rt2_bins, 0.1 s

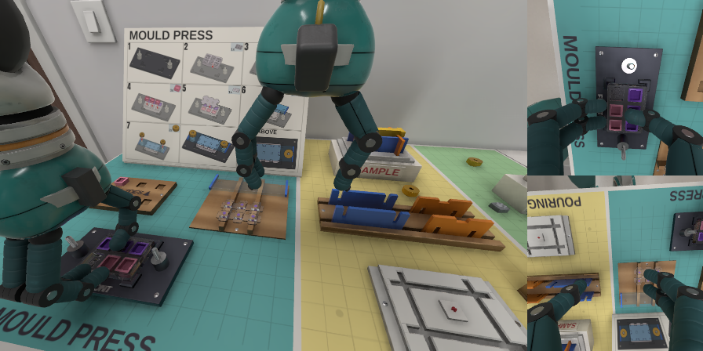R 366 -92 118, 0 0 -100, 34 94 0, 79, tips 0 -49 145, 12 47 147, -12 47 147. L 365 138 22, -2 2 -100, 93 -36 -2, 22, tips 0 20 130, 12 -19 131, -12 -19 131. Base. Head -12 34. Camera 195 -18 242, 81 -17 -57, -20 -98 0

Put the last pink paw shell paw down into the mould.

0 128 128 128 128 128 128 94 128 128 128 128 128 128 128 128 128 128 128 130 128 128 128 209 128 128 128 128 128 128 128 128 128 128 128 128 128 128
